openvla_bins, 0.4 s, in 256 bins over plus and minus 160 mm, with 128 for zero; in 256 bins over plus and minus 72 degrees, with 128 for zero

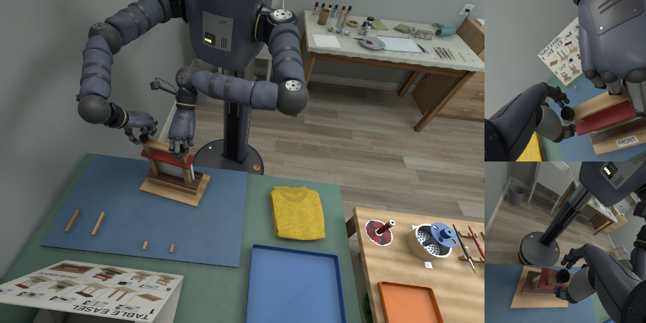R -342 -88 825, -7 60 80, 58 -62 52, 44, tips 15 17 124, 24 76 126, 6 76 125, -10 40 66, -21 39 60. L -207 -50 808, -7 60 80, 16 -78 60, 44, tips 15 -18 124, 24 -76 125, 6 -76 125, -10 -40 66, -22 -39 59. Base. Camera 922, 6 -60 -80

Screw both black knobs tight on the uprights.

128 128 128 128 128 128 49 128 139 128 128 118 128 128 119 128 128 128 128 128 128 128 128 128 128 128 128 128 51 128 119 129 128 138 128 128 138 128 128 128 128 128 128 128 128 128 128
